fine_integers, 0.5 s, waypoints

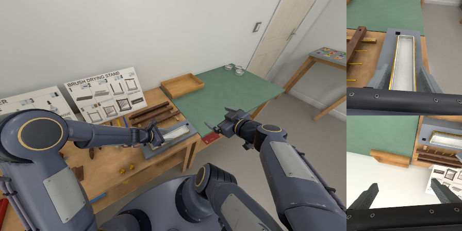R 277 -361 1102, 88 -5 -48, -11 95 -29, 110. L 383 -153 920, 8 -80 -60, -99 -10 0, 64. Base. Camera 43 -33 1503, 60 -27 -75, -41 -91 0
27722,-36072,110225,-2987,20543,-2406,11000,38329,-15323,92030,17655,-15892,8827,6432,0,0,0

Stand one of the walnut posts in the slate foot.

27703,-36026,110239,-2987,20536,-2413,11000,39268,3121,96635,18007,-15613,9949,6432,-5,4,-4
